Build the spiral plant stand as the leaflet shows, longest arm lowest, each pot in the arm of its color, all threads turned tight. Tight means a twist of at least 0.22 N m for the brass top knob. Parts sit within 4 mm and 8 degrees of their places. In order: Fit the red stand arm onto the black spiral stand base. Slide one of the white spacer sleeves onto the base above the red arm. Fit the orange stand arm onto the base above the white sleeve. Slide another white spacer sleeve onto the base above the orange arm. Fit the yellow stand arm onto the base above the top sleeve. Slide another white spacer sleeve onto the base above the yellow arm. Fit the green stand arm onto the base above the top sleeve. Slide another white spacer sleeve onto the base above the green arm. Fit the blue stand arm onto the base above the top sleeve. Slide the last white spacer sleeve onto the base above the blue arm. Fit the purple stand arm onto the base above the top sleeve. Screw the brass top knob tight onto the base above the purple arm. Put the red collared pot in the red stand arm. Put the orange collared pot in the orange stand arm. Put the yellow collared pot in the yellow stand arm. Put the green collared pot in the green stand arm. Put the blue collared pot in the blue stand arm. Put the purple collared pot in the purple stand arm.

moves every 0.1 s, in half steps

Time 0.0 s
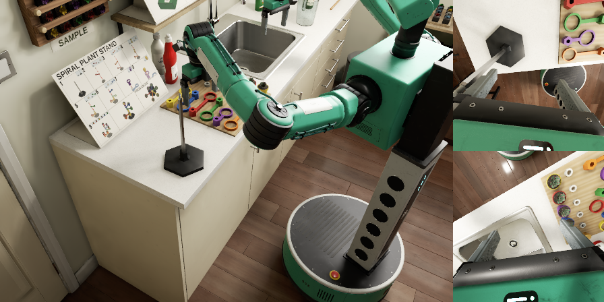C543 R559679623500600500427500432110e645638656 L491685510501600500573500569110e536647430

R504498501 L504498499
R504494501 L504492499
R502482499e495484498 L504480499e499480503
R502464499e495466498 L504464501e497462503
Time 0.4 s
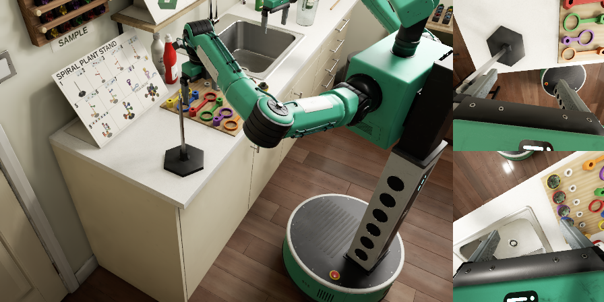C543 R558677624501600500427500432110e645637656 L491682509501600500573500569110e537646430

R504450499e496456499 L504450501e499450503
R506444500e497454497 L504444499e499444504
R504444501e496454495 L504444499e500446506
R503452501e497458497 L504452501e499454504
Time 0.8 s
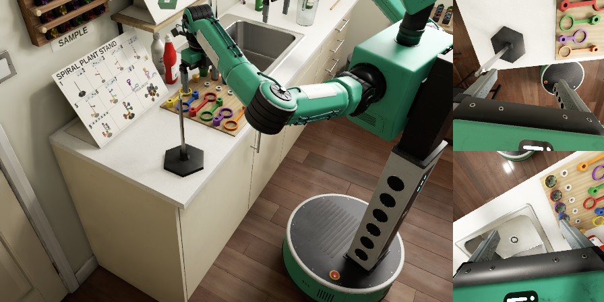C543 R559667624500600500427500432110e645627656 L491672509501600500573500569110e537635430

R502460499e495462498 L503458501e497458503
R504460499e496462499 L502458499e499456503
R504462499e496462499 L504460499e499458503
R504470501e496468501 L506470498e498466501
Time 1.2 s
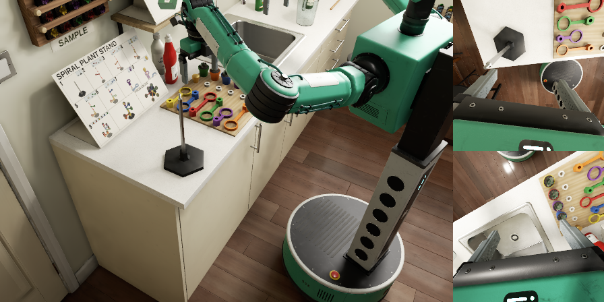C543 R559658623501600500427500432110e645618656 L491663509501600500573500569110e537626430

R504486501e496484501
hold
hold
hold
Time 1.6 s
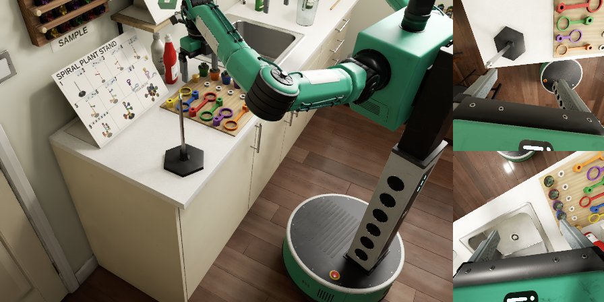C543 R559657624501600500427500432110e645616656 L491663509501600500573500569110e536625430

hold
B500501501
B498505508
B496513519
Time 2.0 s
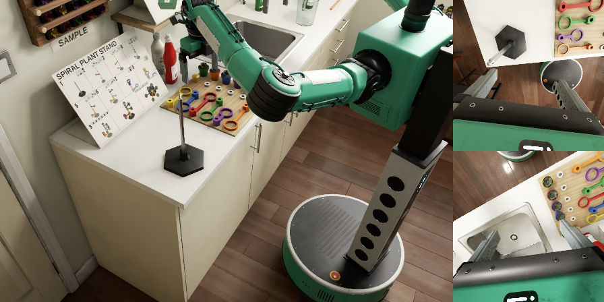C543 R557657622500600499428500430110e644616655 L491662506501600499572500570110e537625428

B493523533
L499500490 B490532545
B486539556
B484545564
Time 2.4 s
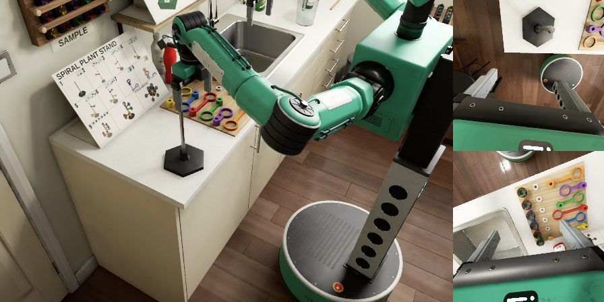C543 R537657591501600500439500421110e622616640 L488663468501600499561500579110e544625402

B482549572
B481552576
B481552577
B481552577
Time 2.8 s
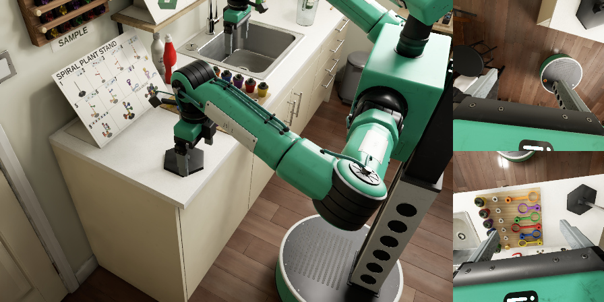C543 R516657540501600500458500409110e588616607 L495663409501600500542500591110e564625357

B482550573
B483547567
B485541560
B488533550
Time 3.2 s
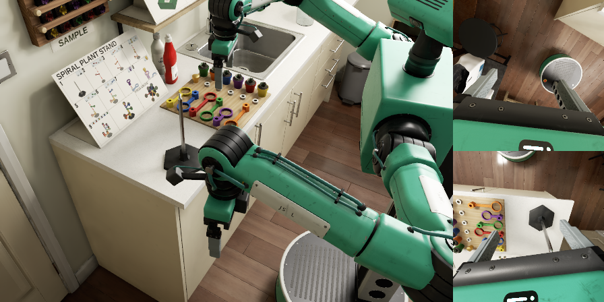C543 R508657493501600501476501403110e565616572 L512663360501600500524499597110e591624322

B492526539
B495518526
B497509512
hold
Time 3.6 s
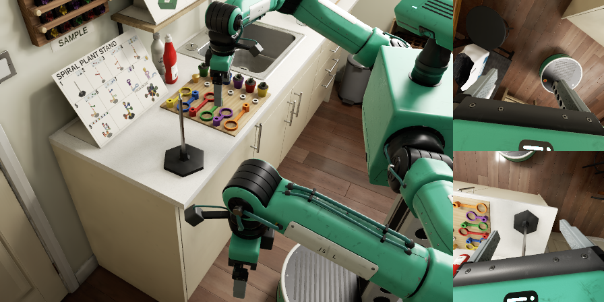C543 R507657477501600501482501402110e557616556 L520663345501600500518500598110e604624309

hold
hold
hold
hold
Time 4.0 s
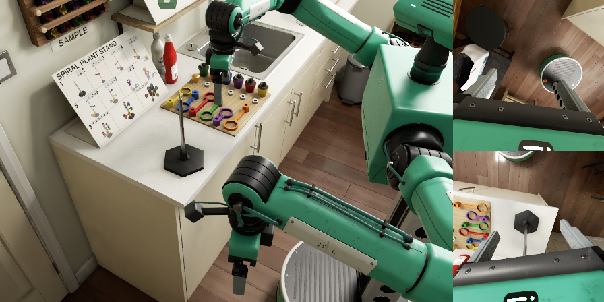C543 R507657478501600500482500402110e557616555 L520662346501600500518500598110e604624309

hold
hold
hold
hold
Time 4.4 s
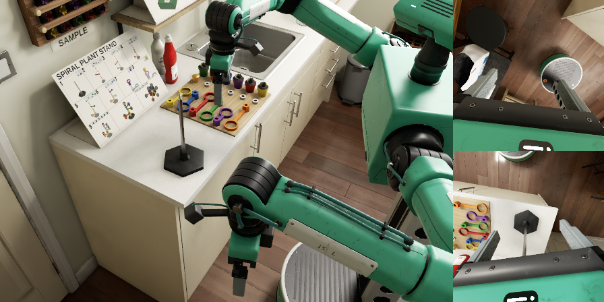C543 R507657478501600500482500402110e557616555 L520662346501600500518500598110e604624309

hold
R503502503499512498500
R501508508498528494500
R499518515497552491500
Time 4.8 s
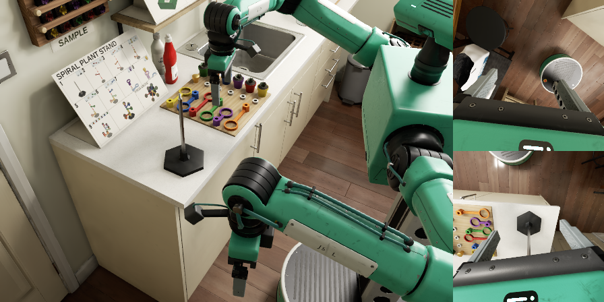C543 R507658479502600500473500404110e557616556 L520663346501600500518500598110e604624309

R499528522493574487460
R496532525491590486460
R494534525486596486460e509514537
R492534524483600489466
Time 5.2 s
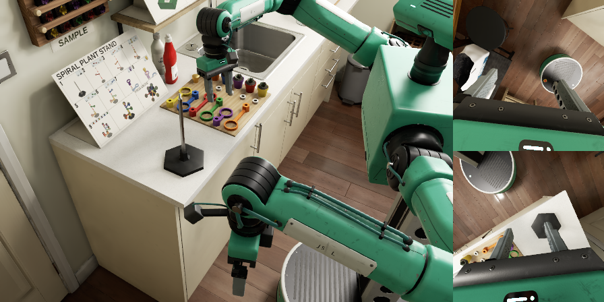C543 R505666483509599487417500444047e558619562 L520663346501600500518500598110e604624309

R490536527482602491500
R487536530481602494500
R482536532480602497500e530508561
R479536537480600503500
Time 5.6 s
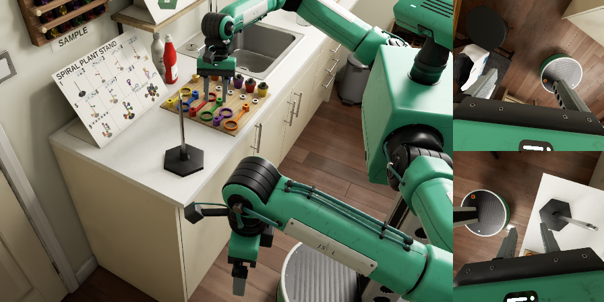C543 R501674490496596471401500516042e564622575 L520662346501600500518500598110e604624309

R479536541481600507500
R475536549482600509500
R469536557483600512500e537476534
R465540574486600515500
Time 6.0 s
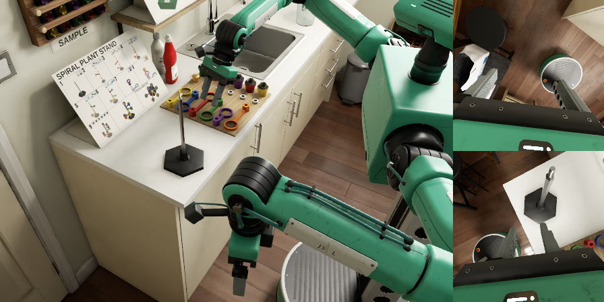C543 R495682501466590473438500578042e572619585 L520662346501600500518500598110e604624309

R460542592489600517500
R457548606491598518500
R455556613496598518500
R459564612500600519500
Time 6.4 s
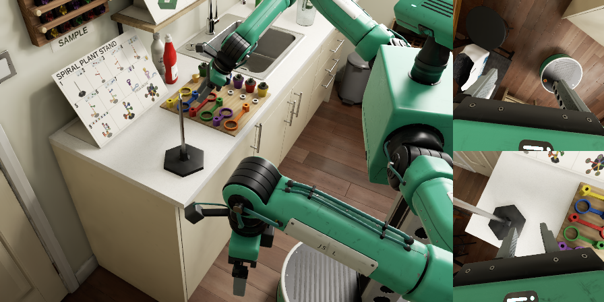C543 R486694523445583503505500600042e576616587 L520662346501600500518500598110e604624309

R464568604505600520500e458534470
R471572597509602520500e442558461
R476576595510604518500e432566446
R481578591514604516500e428568428
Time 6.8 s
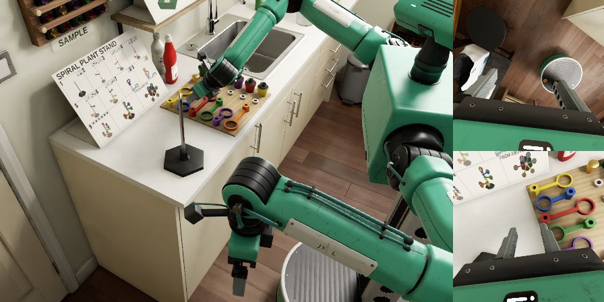C543 R480709544453575547571500571042e566625580 L520662346501600500518500598110e604624309

R485576584517600513500e432586427
R492572573519594510500e437608429
R497566565517588507500e448608429
R501550546513566502500
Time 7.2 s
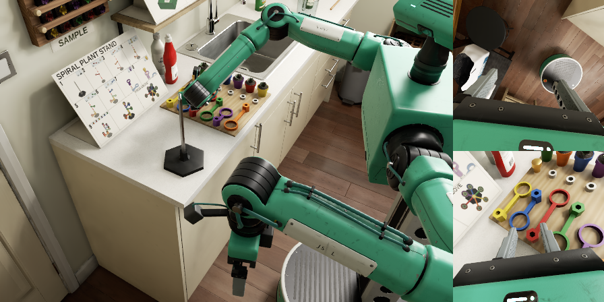C543 R477724559490565576599500513042e553644566 L520662346501600500518500598110e604624309

R504530528508542499500
R505512513504520501500
hold
R504498501
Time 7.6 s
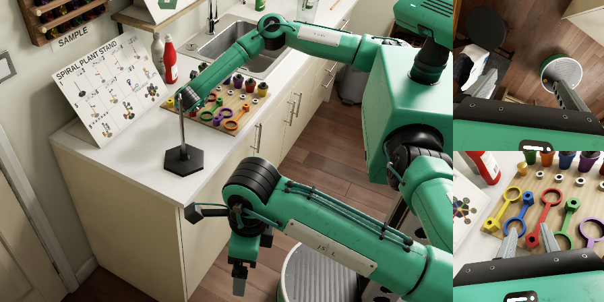C543 R478727561500562578600500500042e550651561 L520662346501600500518500598110e604625309

hold
hold
hold
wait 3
R503506503
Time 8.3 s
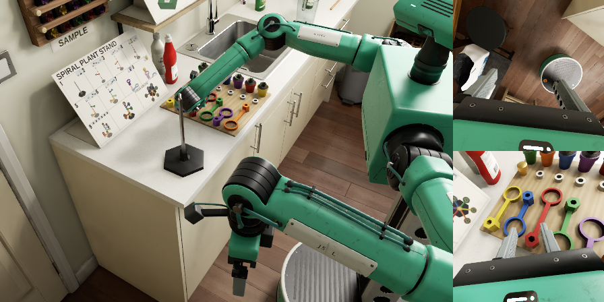C543 R478727561500562578600500501042e550651561 L520662346501600500518500598110e604624309

R503518501
R502536499
R502544499
R503538501
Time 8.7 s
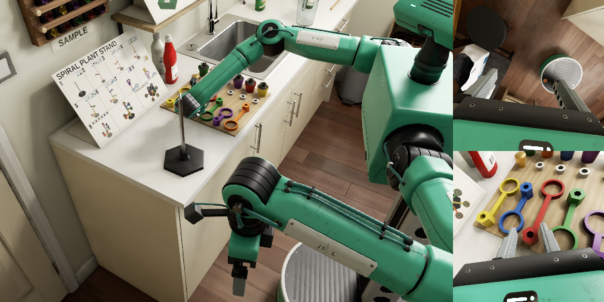C543 R478734561500562578600500500042e550656559 L520662346501600500518500598110e604624309

R503526501
hold
hold
R503498501
hold
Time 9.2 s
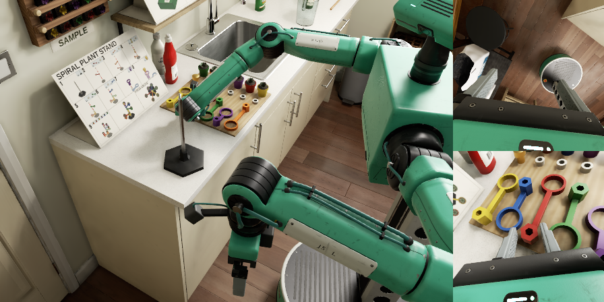C543 R478737561500562578600500501042e549658558 L520662346501600500518500598110e604624309

R503500501498500501460
R503498501498500501460
R503498503500500500472
hold
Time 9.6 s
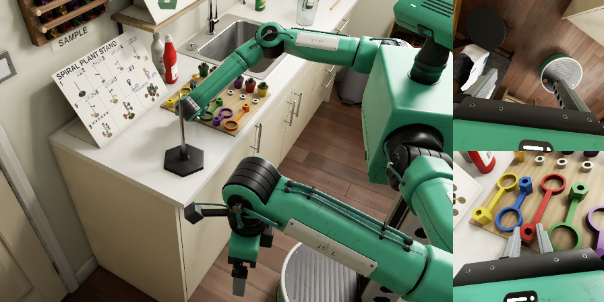C543 R478737561500563578600500501027e549658558 L520662346501600500518500598110e604624309

R503496501
R503484501
R503464501
R503434501500496500500
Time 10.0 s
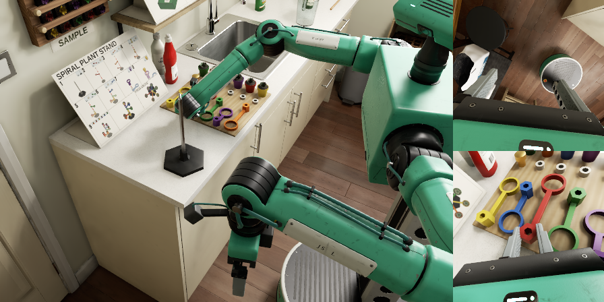C543 R477732561499563578600500501027e550656559 L520662346501600500518500598110e604624309

R502406499500488500500
R499386496500474500500
R495376493500458500500e532404544
R493374487500442500500e546396552
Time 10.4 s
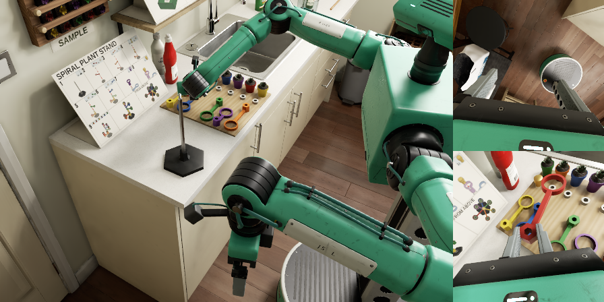C543 R476709559481563575597500525027e554639567 L520662346501600500518500598110e604625309

R494374483500430500500
R494376477500418500500
R493376473500410500500
R495380468500404500500e594446588
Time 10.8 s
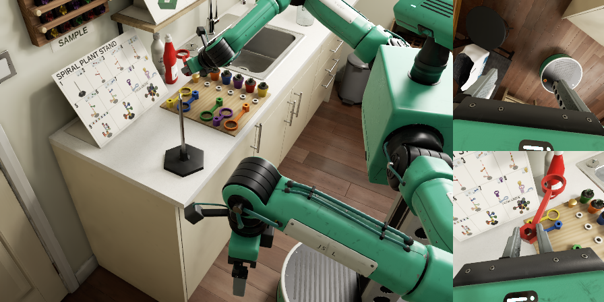C543 R474686554446563556571500570027e570620583 L520662346501600500518500598110e604624309

R497382461498402501500e597460582
R500384453498404501500e587478571
R505384447498406501500e573490557
R512388437500412500500
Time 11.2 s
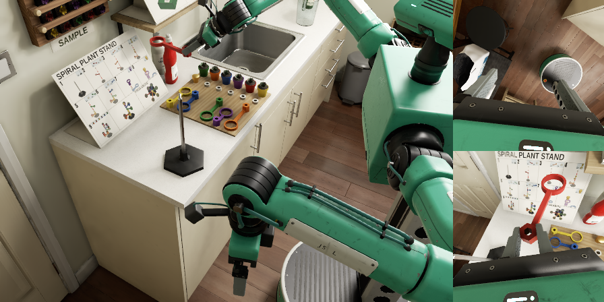C543 R475659543423563501501500600027e589614598 L520662346501600500518500598110e604624309

R516392426498418501500
R519412415498430501500
R522438407498438501500
R527476401500430500500
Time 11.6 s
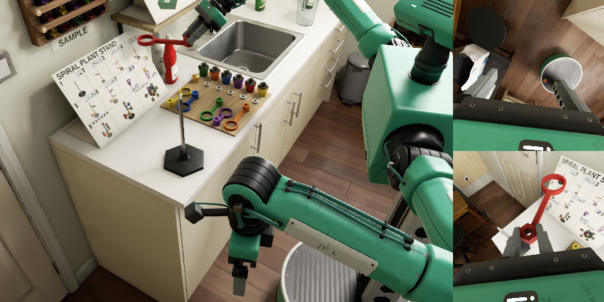C543 R479642524432563463452500588027e591615600 L520662346501600500518500598110e604624309

R531512402500418500500
R533546408498408501500
R534564416497404499500
R534572429497406499500
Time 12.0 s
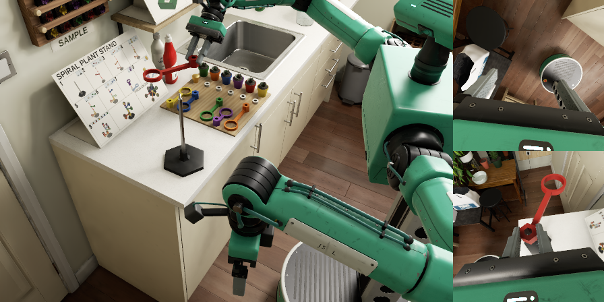C543 R484650507464564432412500547027e579632598 L520662346501600500518500598110e604624309

R532570440498416501500e428576447
R527556457498436501500
R519534474500460500500
R512514492500480500500
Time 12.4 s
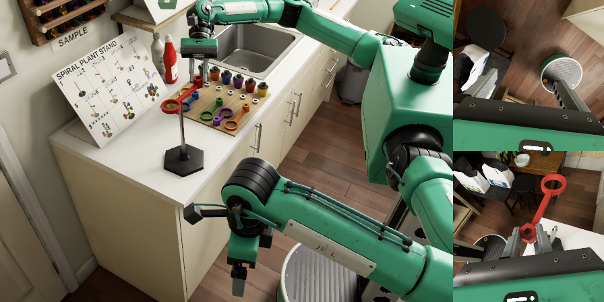C543 R489662496501563422400501499027e567644589 L520663346501600500518500598110e604625309

R506504500
hold
hold
R486500496
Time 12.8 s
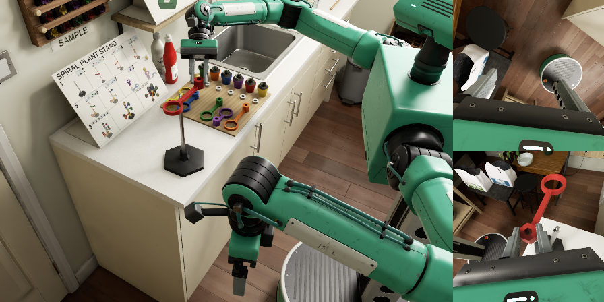C543 R489663496502563422400501498027e566645588 L520662346501600500518500598110e604625309

R469500492
R455502486
R446502485
R451502488501500502500
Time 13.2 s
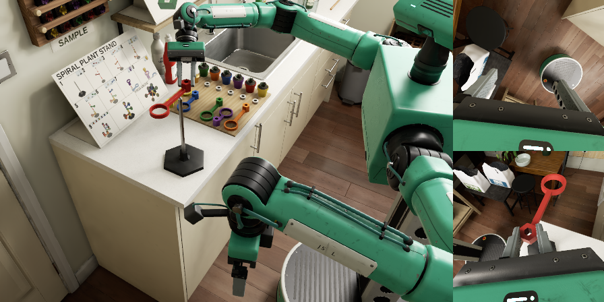C543 R478664493502563422400501498027e560645579 L520663346501600500518500598110e604625309

R463500492
R482502496
R496504499
R503510503
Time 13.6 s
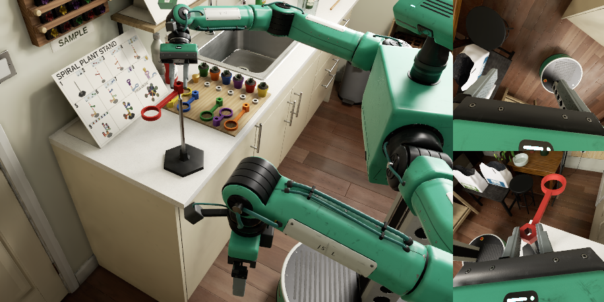C543 R474665492502563422400500498027e557645574 L520662346501600500518500598110e604625309

R505520502
R503532503
R503546501
R503564501e498530501
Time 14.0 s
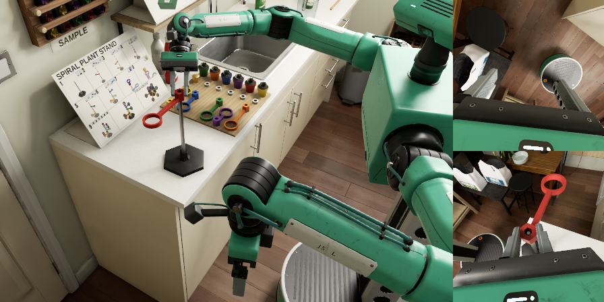C543 R474673492502563422400500498027e557649575 L520662346501600500518500598110e604625309

R503582503e501538504
R503598503e499548503
R503604501
R503608501
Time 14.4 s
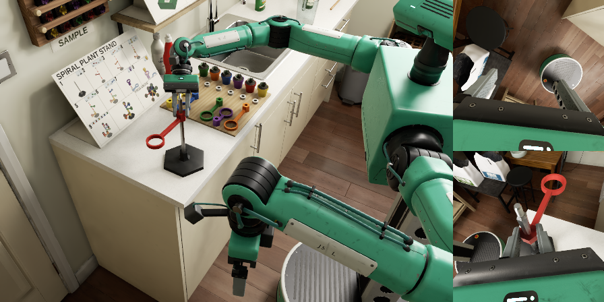C543 R474691492502563422400500498027e557658576 L520662346501600500518500598110e604625309

R503608501
R503610501
R503604501
R503588503
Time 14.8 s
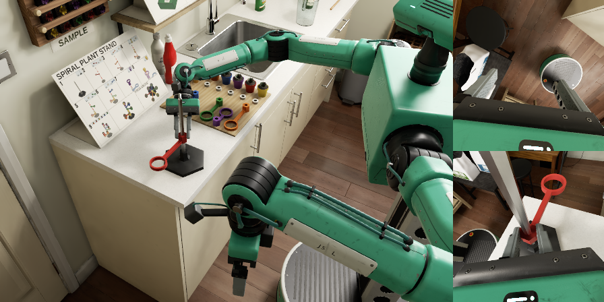C543 R474717492502563422400500498027e558671574 L520662346501600500518500598110e604625309

R503570503
R503548501
R503528501
R503510501
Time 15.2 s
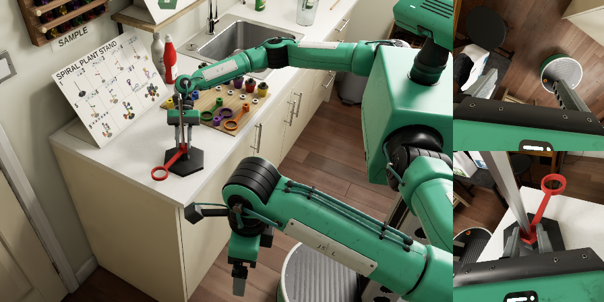C543 R474727492502563422400500498027e558677573 L520662346501600500518500598110e604625309

hold
hold
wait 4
R503496503498500501516
hold
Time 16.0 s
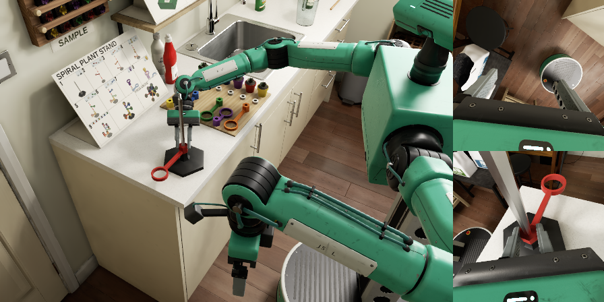C543 R474727492502563422400500498037e558678573 L520662346501600500518500598110e604625309

R503498501500500500500
hold
R503494508e499492498
R503486520
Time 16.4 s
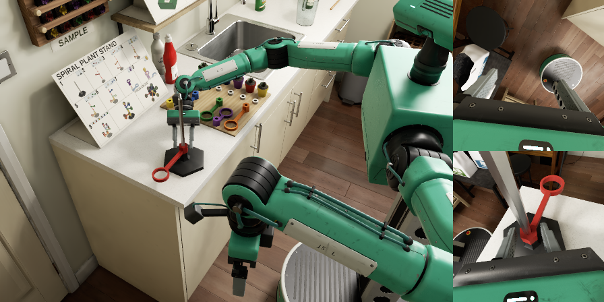C543 R474727492502563422400500498043e558677573 L520662346501600500518500598110e604625309

R505472545500510500500
R510460571500526500500
R514448595500546500500
R519442608498562501500
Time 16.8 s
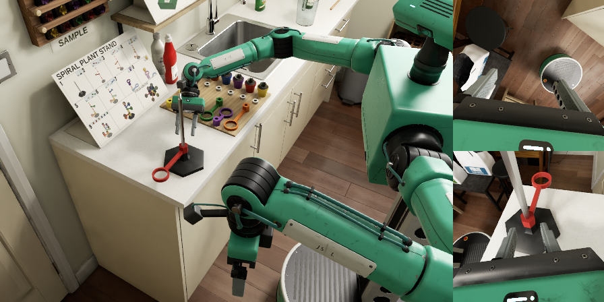C543 R476719506488563424401500516043e567672587 L520663346501600500518500598110e604625309

R523444615498574501500e595434613
R523446619500578500500
R521452620500576500500
R515462620500570500500
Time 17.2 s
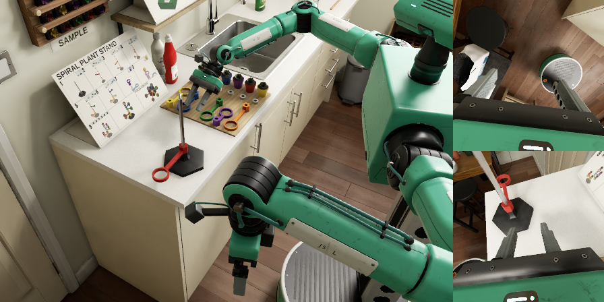C543 R480709528453563438420500560043e588655608 L520662346501600500518500598110e604625309

R509470622497566499500
R505478630497562499500
R507486633499562498500
R510496630501564497500
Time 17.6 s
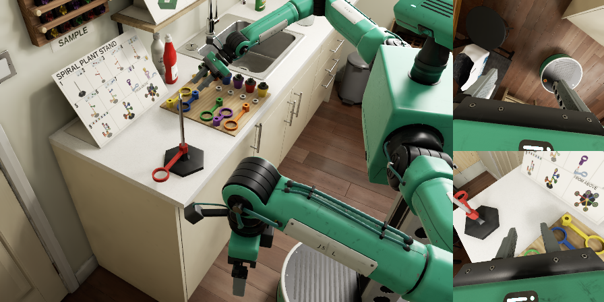C543 R482704558428563470462500592043e601643615 L520662346501600500518500598110e604624309

R512506623500568500500
R522524622500578500500e527536516
R534538621500590500500e514536510
R546548611500598500500e489534498
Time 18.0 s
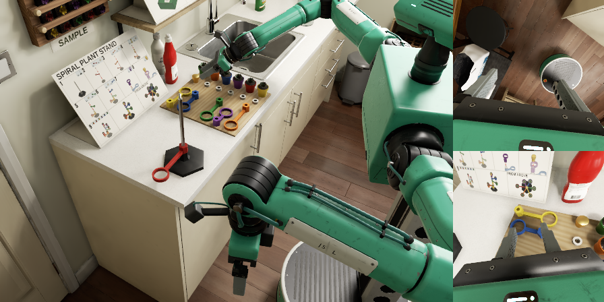C543 R486707580423563506508500600043e609648619 L520662346501600500518500598110e604624309

R553556602500602500500e471532491
R555560584502596499500e453530481
R556558569502586499500e447526476
R546546547502566499500
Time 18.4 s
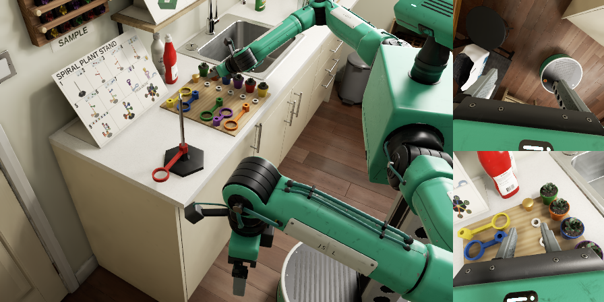C543 R497719600444563554570501572043e602654616 L520663346501600500518500598110e604625309

R534528530502544499500
R519516512499522498500
R508506506499508498500
hold
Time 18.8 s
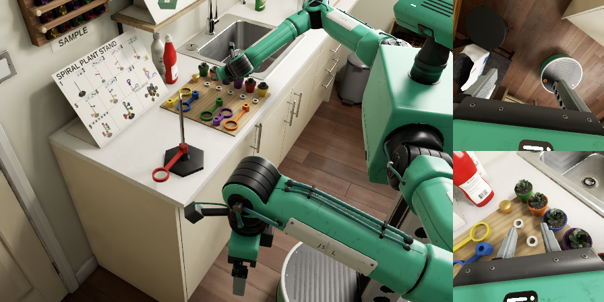C543 R503724606461563567586500550043e599657615 L520662346501600500518500598110e604624309

hold
hold
hold
R502500499
hold
R502500499
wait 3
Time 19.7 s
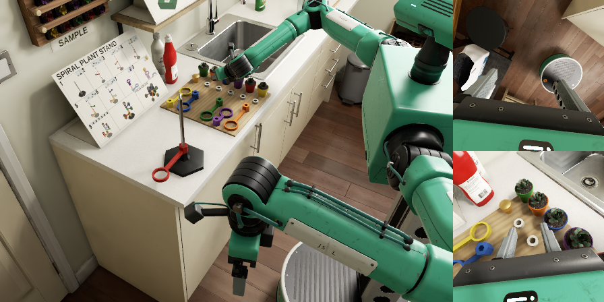C543 R503725605461563567586500550043e598657615 L520662346501600500518500598110e604624309

R503502501
R503508501
R501510502
R501510502
